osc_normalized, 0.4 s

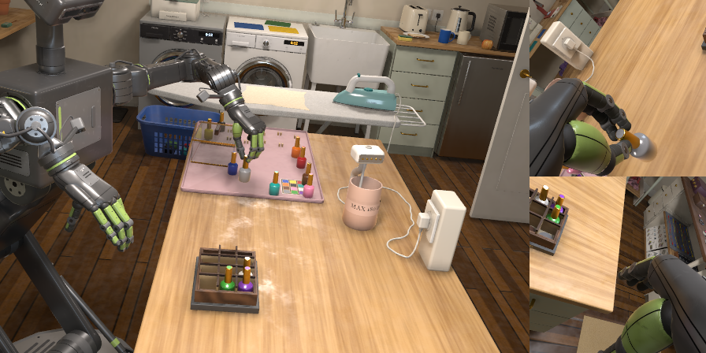R 387 -312 1058, 0 0 -100, 99 15 1, 96, tips 15 -12 123, 21 106 124, 4 106 125, -13 107 122, -28 104 102. L 431 278 1021, 7 -2 -100, -98 20 -7, 6, tips 15 -37 123, 24 -59 125, 6 -55 124, -10 -43 56, -22 -41 51. Base. Camera 969 -1081 1626, -30 86 -41, 92 38 11

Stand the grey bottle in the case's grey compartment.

[0.003, -0.002, -0.001, 0.000, 0.000, 0.000, -1.00, 0.000, 0.000, 0.000, 0.000, 0.000, 0.000, 0.000, 0.000, 0.000, 0.000, 0.000, 0.000, 0.000, 0.000, 0.000, 0.152, -0.571, 0.002, 0.001, 0.002, -0.059, 1.00, 0.000, 0.000, 0.000, 0.000, 0.000, 0.000, 0.000, 0.000, 0.000, 0.000, 0.000, 0.000, 0.000, 0.000, 0.000, 0.000, 0.000, 0.000]
